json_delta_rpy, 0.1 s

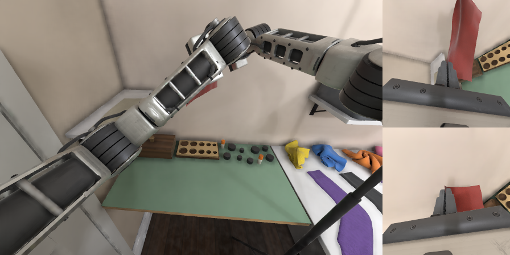R 781 -123 504, 87 26 -41, -28 -41 -87, 2. L 610 -5 506, 86 29 -42, -28 -41 -87, 2. Base. Head 0 34. Camera 128 0 616, 83 0 -56, 0 -100 0

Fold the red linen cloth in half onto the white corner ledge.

{"right": {"grip": 0.00}, "left": {"grip": 0.00}}
